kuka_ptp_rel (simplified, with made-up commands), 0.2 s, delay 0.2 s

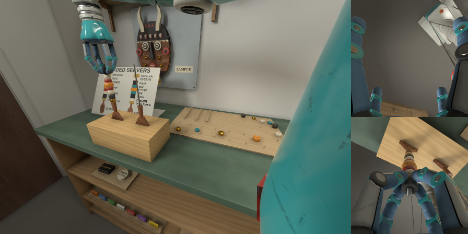R joints 91 41 -72 57 -86 97 32, 592 -232 1073, 0 -1 -100, -100 -6 1, 14, tips 0 -12 123, 13 0 124, 0 15 124, -15 0 123. L joints 113 49 -67 78 -65 111 -30, 455 161 1274, 0 0 -100, 0 -100 0, 126, tips 0 73 123, 73 0 123, 0 -73 123, -73 0 123. Torso joints 476. Base. Head -49 26. Camera 137 -69 1101, 59 -68 -44, -75 -66 0

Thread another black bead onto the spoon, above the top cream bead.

R: PTP_REL {A1 0.27, A2 0.07, A3 0.07, A4 0.00, A5 0.12, A6 0.29, A7 0.03}
R: GRIP(1.3)
R: SET_thumb({thumb_x 0.0, thumb_y -12.5, thumb_z 5.6})
R: SET_index({index_x 13.1, index_y -2.0, index_z 6.6})
R: SET_middle({middle_x 1.5, middle_y 15.5, middle_z 8.0})
R: SET_ring({ring_x -10.6, ring_y -2.0, ring_z 5.0})
